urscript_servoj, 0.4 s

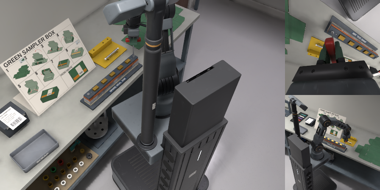R joints 15 10 120 0 50 -73, 419 -95 177, -1 0 -100, -85 52 1, 17. Torso joints 490. Base. Camera -544 569 1168, 50 -38 -77, -59 -81 2
servoj([0.2591, 0.1823, 2.0900, -0.0010, 0.8779, -1.2783])
rq_move(208)
set_torso([0.490])
set_base([0.000, 0.000, 0.0000])

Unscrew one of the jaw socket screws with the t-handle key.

servoj([0.2598, 0.1948, 2.0949, -0.0008, 0.8605, -1.2789])
rq_move(253)
set_base([0.000, 0.000, 0.0002])
